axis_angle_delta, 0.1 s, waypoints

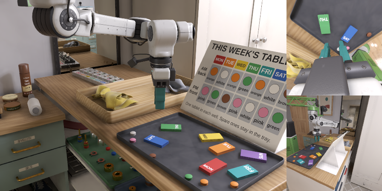R 438 -305 112, 0 1 -100, -85 -53 0, 29. Base. Camera -364 -707 464, 81 47 -34, 50 -87 0

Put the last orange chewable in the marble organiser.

position: -7.5 -9.0 0.0; rotation: -0.85 -0.51 -0.13 0.6
base: 0.0 0.1 0.0
